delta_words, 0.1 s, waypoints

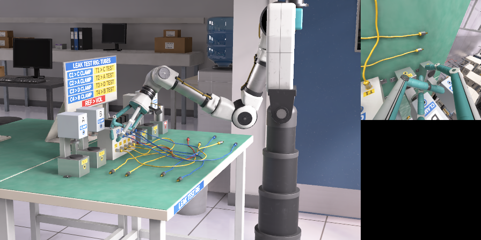R -236 448 2001, -50 75 -43, -57 -66 -49, 49, tips 0 53 154, 17 10 199, -17 10 199. Base. Camera 562, 0 18 98, 100 0 0

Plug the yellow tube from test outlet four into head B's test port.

R left 6 down 30 near 30 ccw 20 open 1t500500500i501499500m500500500
